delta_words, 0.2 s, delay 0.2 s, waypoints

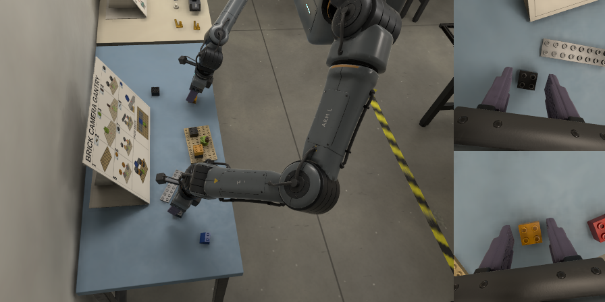R -58 1090 1039, -33 94 6, 17 0 99, 49. L -78 1065 543, -32 94 12, 36 0 93, 49. Base. Camera 1127, 6 82 58, 100 -7 0

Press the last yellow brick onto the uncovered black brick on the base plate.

R left 1 down 16 ccw 1 L left 1 tipaway 0 B500500500
